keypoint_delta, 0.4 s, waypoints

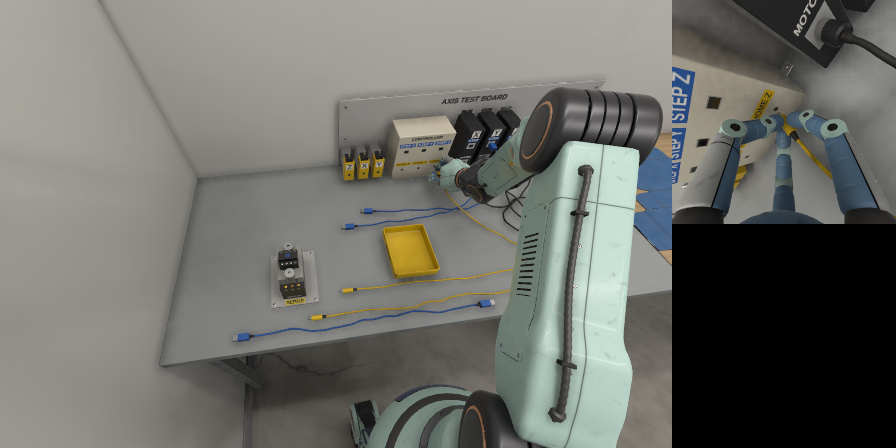R 334 639 678, -12 59 80, 7 81 -58, 6, tips 0 -8 144, 11 6 146, -11 6 146. Base. Head -8 54. Camera 1542, 0 81 59, 100 0 0

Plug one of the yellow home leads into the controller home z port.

R499501507501502498501495503t500501499i479496488m522495487 B500500500
